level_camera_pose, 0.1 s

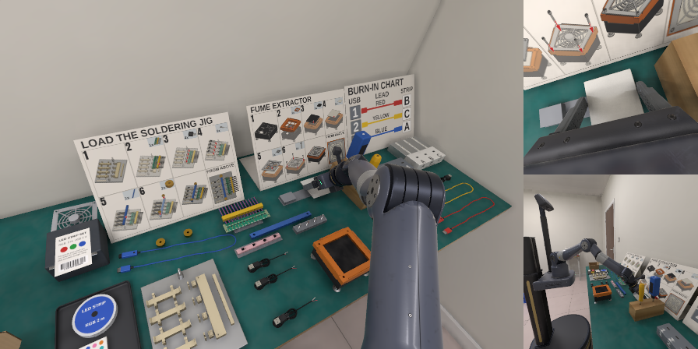R 260 669 677, -27 81 52, 89 0 46, 90. Base. Camera 701, 6 69 73, 100 -8 0
R565667419473581552589500546090 B500500500

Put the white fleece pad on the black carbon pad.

R565663417473581552589500546086
